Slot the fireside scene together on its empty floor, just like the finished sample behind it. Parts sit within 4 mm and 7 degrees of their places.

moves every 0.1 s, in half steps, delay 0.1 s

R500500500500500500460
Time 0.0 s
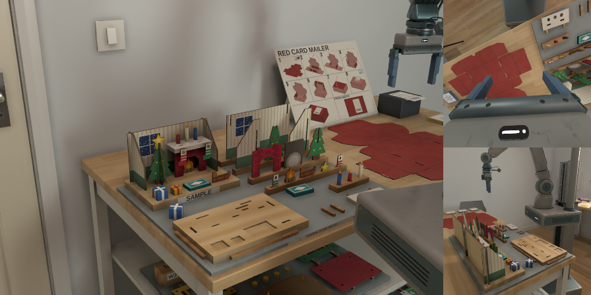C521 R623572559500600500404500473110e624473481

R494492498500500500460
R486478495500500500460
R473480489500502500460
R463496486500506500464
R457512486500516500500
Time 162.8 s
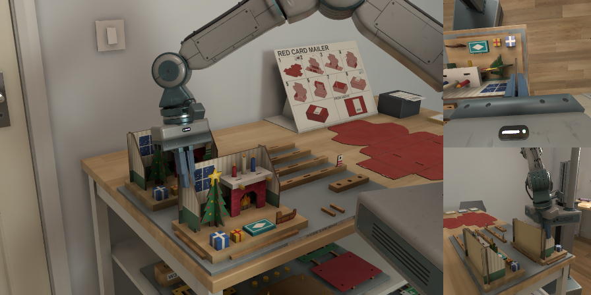C521 R483605472513597479418498443003e555510485

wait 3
R502506500502500498500
R502498500
R502496500
hold
R500500500
R500504500
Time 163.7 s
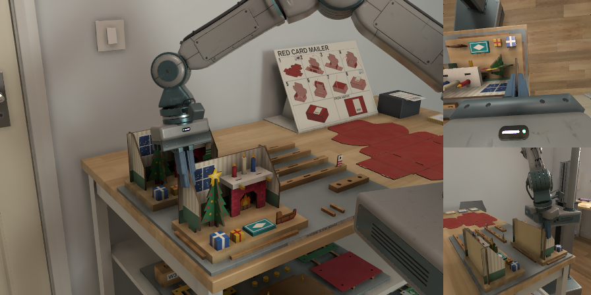C521 R483605472513597479418499443003e555510484

R500506500
R500510500
R500510500
R500508500
R500506500
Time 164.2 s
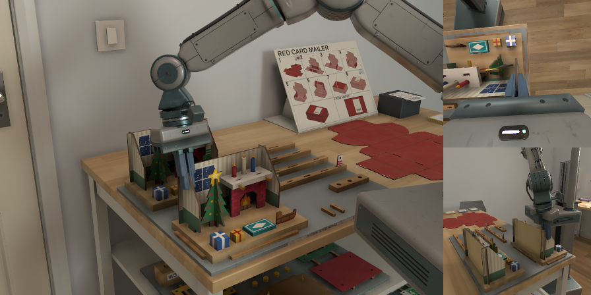C521 R483606472514597480418500443003e554510484

hold
hold
hold
R500508500
R500514498
R500516498
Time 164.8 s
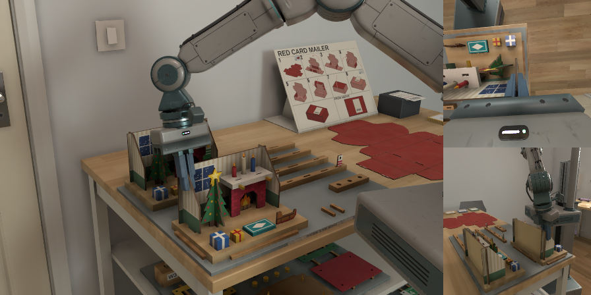C521 R483607472514597480418499443003e554511484

R500518500e497508510
R500520500
hold
R500512500
R500506500
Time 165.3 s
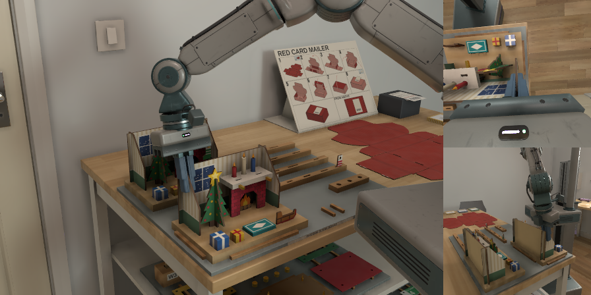C521 R483608472513597480418500443003e553511485

R500504500
hold
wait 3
R500504500498500500510
hold
hold
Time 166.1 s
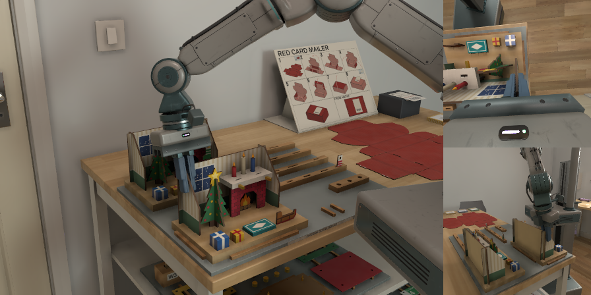C521 R483608472514597479418499443013e554511485

hold
R502486498
R502464498
R502440498
R502428498502500500500
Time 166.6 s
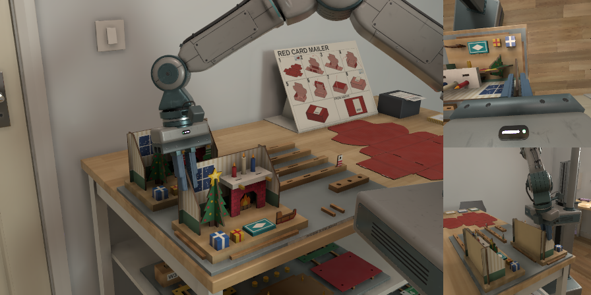C521 R483605472513597479418499443013e555510485

R502432498
R502448498
R508464508
R523474521
R544484538
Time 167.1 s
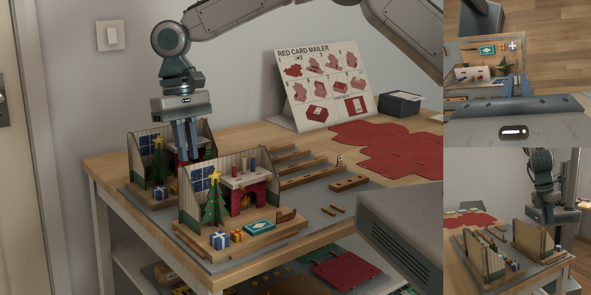C521 R484589472513597480418499443013e559503483

R567494559504500502500
R582504572506500504500
R586508574506500504500
R584510574504500504515
R584510574504500504500
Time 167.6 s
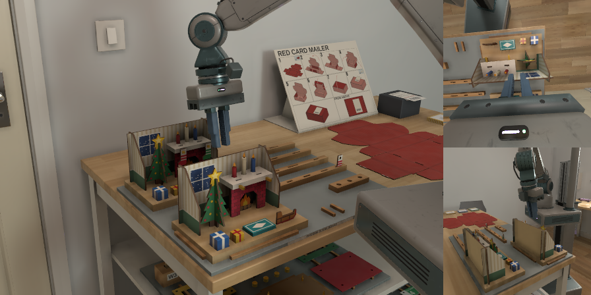C521 R502588488511598483418500443013e574492488

R584510574506500504500
R584510574
R584510574504500502500e555480515
R584510574506502504500e555482513
R584510572506502504500
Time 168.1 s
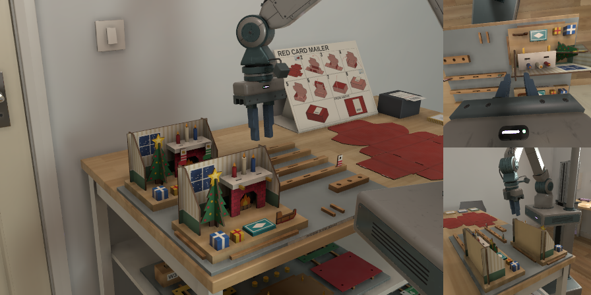C521 R525591508508599488418499443028e589484491

R584510572504500502500
R584512574504500502500
R584512574506500504500
R584510574506500504500
R584510574506500502500
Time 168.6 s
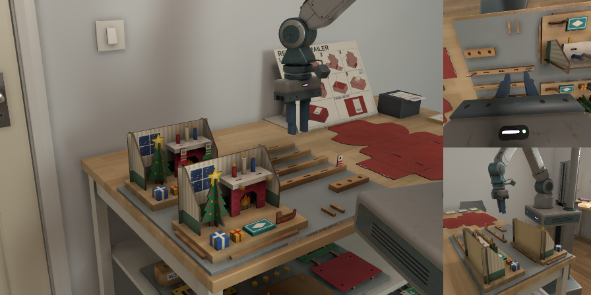C521 R548595527504600493417499444028e602480493

R582510574504500502500
R582510572504500504500
R582518572506500504500
R580530570508500504500
R567552559
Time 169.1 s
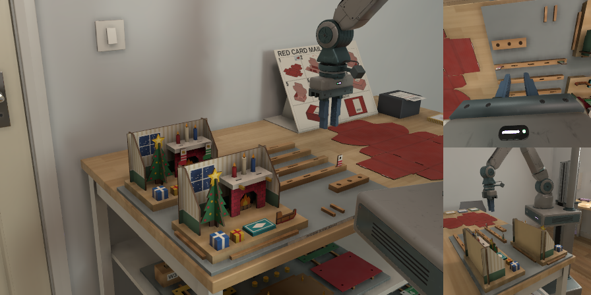C521 R571598547501600497417499444028e612481498

R546574540
R525582523
R510574509
R502562500
R500556498
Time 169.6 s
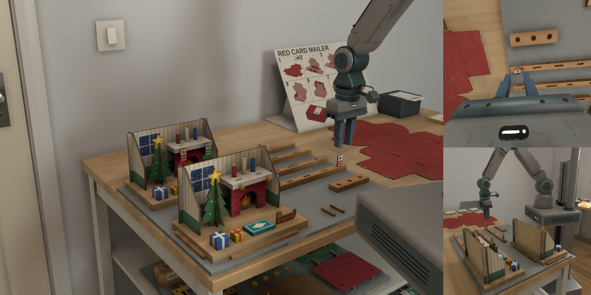C521 R582616557500600499417500444028e613489511

R500548500
R500536500
R498520500
R500508500
hold
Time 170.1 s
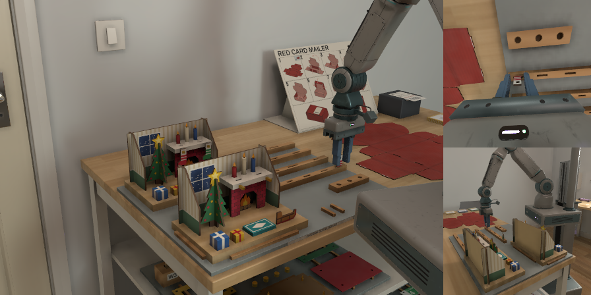C521 R582628557500600500417500444028e610495517

hold
hold
R500498500500500502481
hold
R500500500500500500500
hold
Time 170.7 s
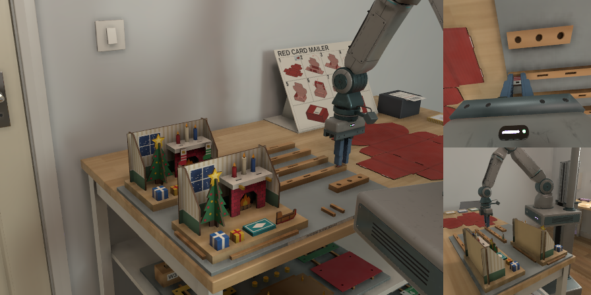C521 R582628557499600500417499444015e610495518

R500490500
R500472500500500500494
R491450488
R477430471
R459430450
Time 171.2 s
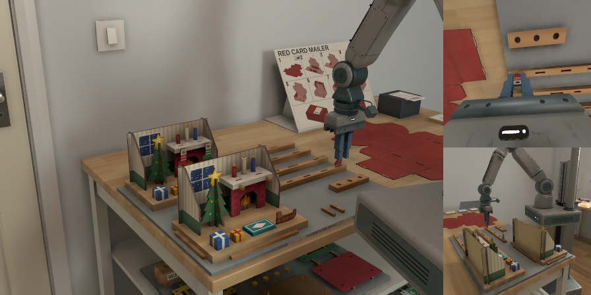C521 R582622556500600500417500444015e611492514

R446446431500500500500
R436462421
R432470417
R432474417
R434474417
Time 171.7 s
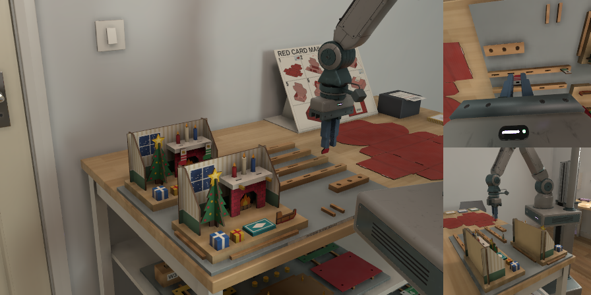C521 R566608538500600500417500444015e606482498

R434474417
R432474417
R432476417
R432474417
R432474417
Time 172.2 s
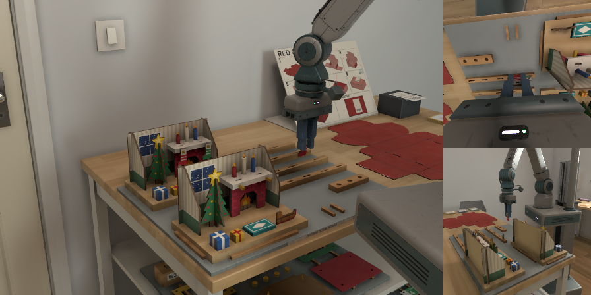C521 R548601515500600500417500444015e600478486

R434474417
R432474417e479500479
R432474417
R432482419
R432492417
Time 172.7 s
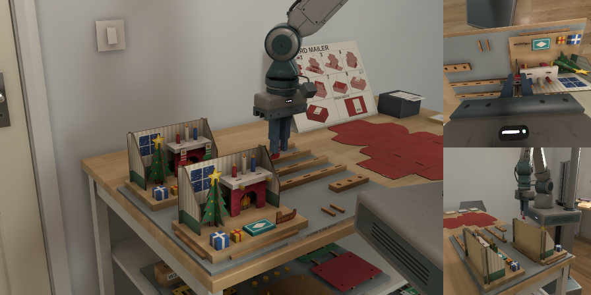C521 R529594493500600500417500444015e594477478

R440518427
R455556444
R470580465
R485580485
R498564496
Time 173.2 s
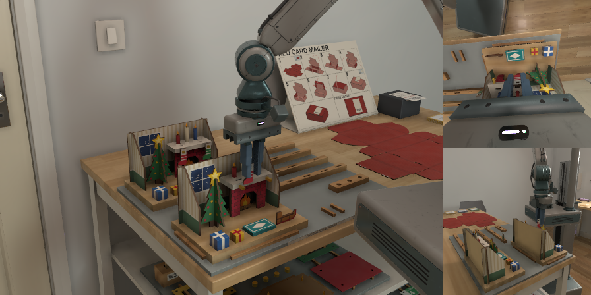C521 R514603476500600500417500444015e579484477

R502542500
R502524502
hold
hold
hold
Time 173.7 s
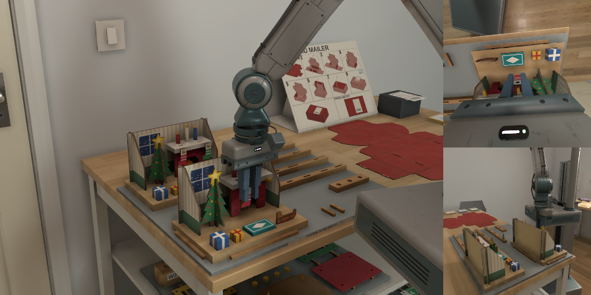C521 R514614475500600500417500444015e573489478

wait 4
R496500504
R495500510500498500500
R495500510
R496500508
R496500506
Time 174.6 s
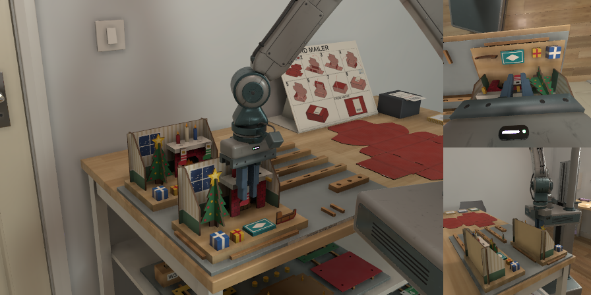C521 R513613477500600500418499443015e572489479

R496502504
R496504504
R496504506
R496502506
R496500506
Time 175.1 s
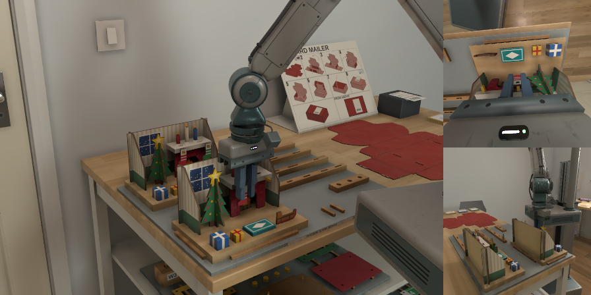C521 R512614478500600500418500443015e572490480

R496498506500502500500
R496498506
hold
hold
hold
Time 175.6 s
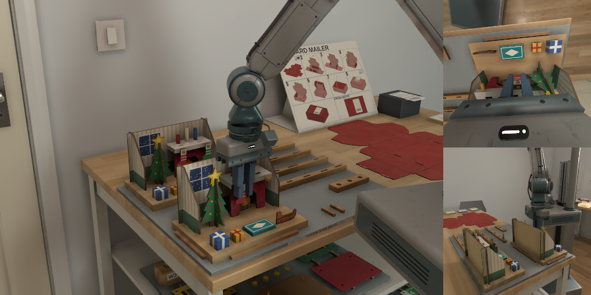C521 R511614479500600500417500444015e571490480

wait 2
R498498502
R496498504
R496498504500500502500
R498500502
R502500498
R504500496
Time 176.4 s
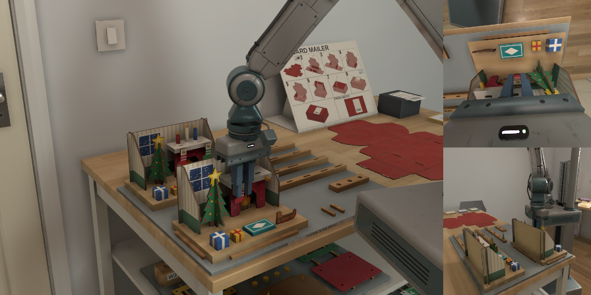C521 R511614480499600500417499444015e571490480

R506500494
R506502494
hold
hold
hold
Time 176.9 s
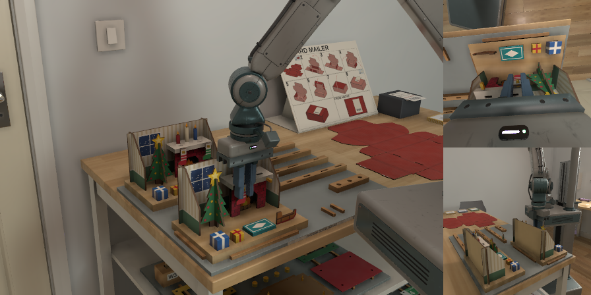C521 R512614479499600500417499444015e572490480

hold
hold
R500500500500500500510
hold
hold
hold
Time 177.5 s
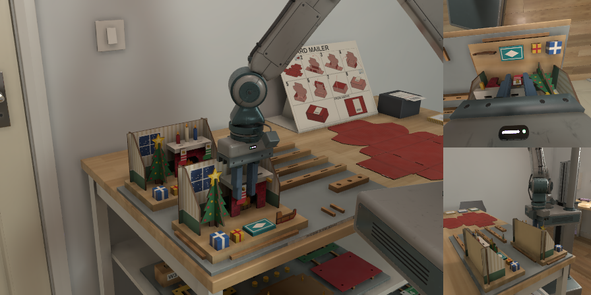C521 R512614479499600500417499444025e572490480

R502488500
R502466500
R502440502
R502416506
R509410522
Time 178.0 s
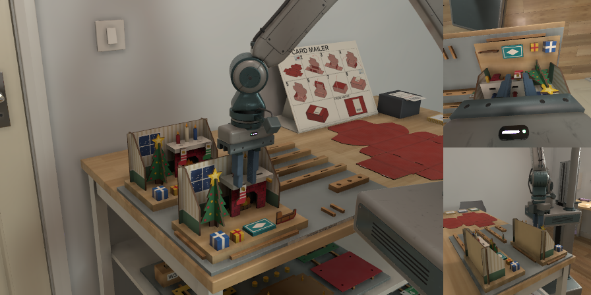C521 R512605479499600500417499444025e576487479

R520416541
R531442564500500500503
R540474582
R545498590
R545510592500500498500
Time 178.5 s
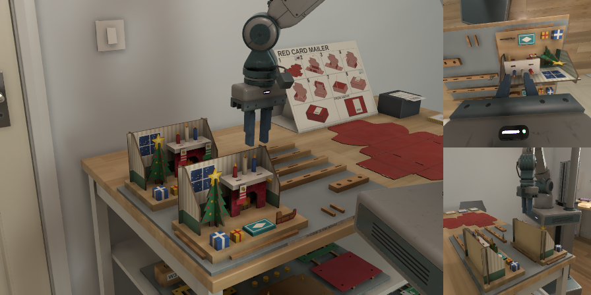C521 R520589495499600500417499444028e590479479

R545518592
R545526590
R540540582
R534560568
R525578551
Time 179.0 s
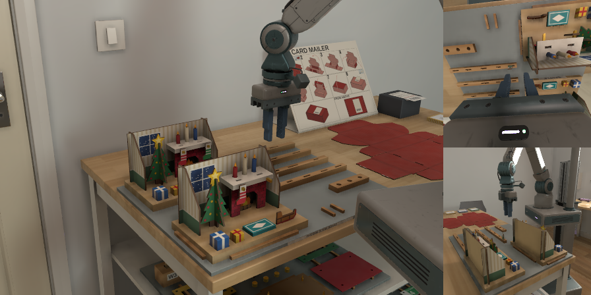C521 R531597518499600500417499444028e593481488

R513588527
R507582512e470538540
R500568502
R500556502
R500554500
